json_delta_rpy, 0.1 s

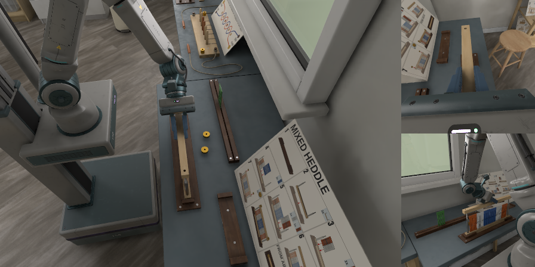R 423 -203 171, -3 -82 -57, -100 4 0, 21. Camera 409 -678 790, 10 60 -79, 98 -18 -1

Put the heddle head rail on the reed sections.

{"arm": {"position": {"x": -0.1, "y": -2.3, "z": -2.1}, "grip": 0.00}}
